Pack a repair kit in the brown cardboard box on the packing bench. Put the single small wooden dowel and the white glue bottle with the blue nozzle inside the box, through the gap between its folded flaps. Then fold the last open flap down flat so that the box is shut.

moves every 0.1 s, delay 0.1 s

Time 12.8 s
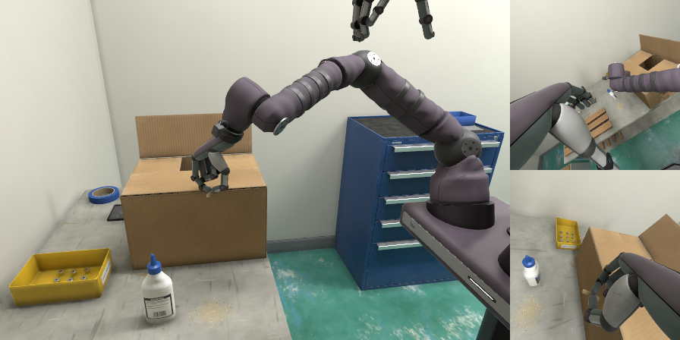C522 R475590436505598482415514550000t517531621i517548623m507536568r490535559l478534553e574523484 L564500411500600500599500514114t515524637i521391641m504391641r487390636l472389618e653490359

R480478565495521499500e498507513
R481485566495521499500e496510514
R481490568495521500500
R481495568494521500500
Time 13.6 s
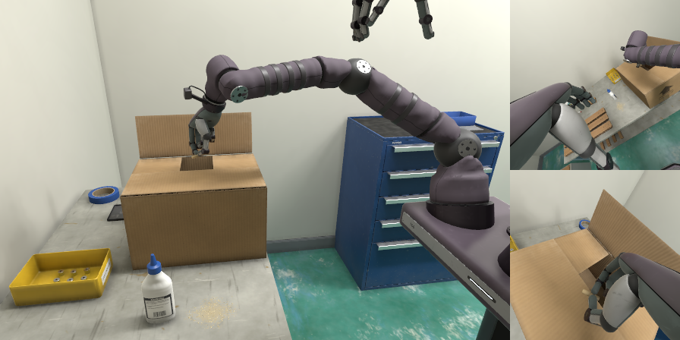C522 R461583477495595469446524581000t517531621i517548623m507536568r490535559l478534553e572529491 L564500411500600500599500514114t515524637i521391641m504391641r487390636l472389618e653490359

R487511544495520501500
R490509531496516501500
R494506521498512501500
R497503511
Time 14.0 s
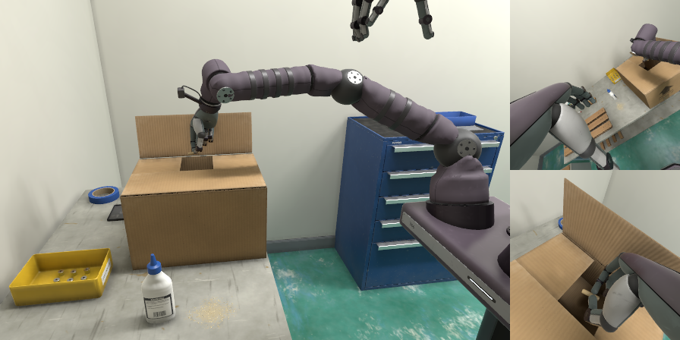C522 R456587491488593466464528589000t517531621i517548623m507536568r490535559l478534553e568536491 L564500411500600500599500514114t515524637i521391641m504391641r487390636l472389618e653490359

R500500505500503501500
hold
hold
hold
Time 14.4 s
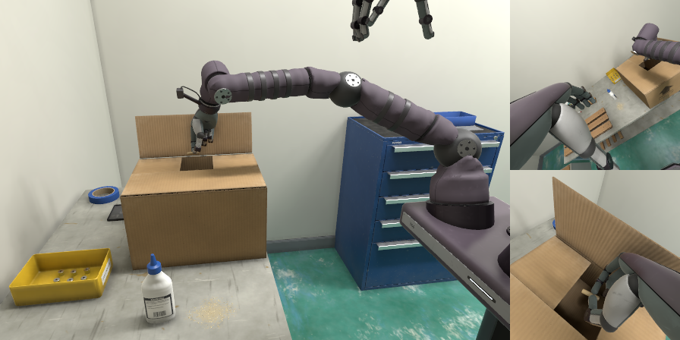C522 R455587493486593466468528590000t517531621i517548623m507536568r490535559l478534553e567537491 L564500411500600500599500514114t515524637i521391641m504391641r487390636l472389618e653490359

hold
R501499499
R499504498500501500500
R496512496500502501500
R492522494500504502500
R489529493500506503500e492517497
